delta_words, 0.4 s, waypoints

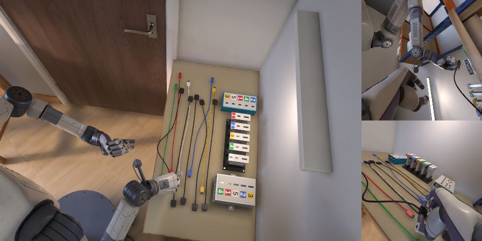R 3 1154 250, 11 94 33, 97 -18 17, 9, tips 17 31 106, 19 65 107, 6 44 63, -10 43 56, -22 41 51. L -159 1080 363, 96 -24 16, -3 48 88, 8, tips 15 -31 125, 15 -64 126, 6 -44 74, -10 -40 66, -22 -39 60. Base. Camera 2000, 4 91 40, 100 -4 0

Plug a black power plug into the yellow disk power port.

R right 11 down 10 away 43 tipaway 18 ccw 10 tipright 4 close 9t502515493i502485493m500500501r500500500l500500501 L right 11 up 7 near 10 tipnear 3 cw 4 tipleft 4 close 1t501500500i500500500m500500500r500500500l500500500
